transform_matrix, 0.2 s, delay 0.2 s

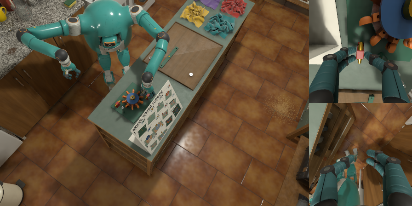R 387 -312 175, 1 0 -100, -18 -98 0, 28, tips 0 -23 145, 12 22 147, -12 22 147. L 611 163 63, 2 1 -100, -78 -63 -2, 19, tips 0 18 146, 12 -18 147, -12 -19 147. Base. Camera 1327 -32 1520, -40 14 -91, 28 96 2
right matrix: 0.983 -0.182 0.010 0.387 -0.182 -0.983 0.003 -0.312 0.009 -0.004 -1.000 0.175; gripper: 0.028; thumb: 0.000 -0.023 0.145; index: 0.012 0.022 0.147; middle: -0.012 0.022 0.147
left matrix: 0.626 -0.780 0.020 0.611 -0.780 -0.626 0.009 0.163 0.006 -0.022 -1.000 0.063; gripper: 0.019; thumb: 0.000 0.018 0.146; index: 0.012 -0.018 0.147; middle: -0.012 -0.019 0.147
base: 0.000 0.000 0.000

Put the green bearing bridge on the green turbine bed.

right matrix: 0.983 -0.182 0.011 0.387 -0.182 -0.983 0.003 -0.312 0.010 -0.005 -1.000 0.175; gripper: 0.029; index: 0.012 0.023 0.147
left matrix: 0.626 -0.780 0.022 0.611 -0.780 -0.626 0.009 0.163 0.007 -0.022 -1.000 0.073; gripper: 0.025; thumb: 0.000 0.022 0.146; index: 0.012 -0.020 0.147; middle: -0.012 -0.021 0.147
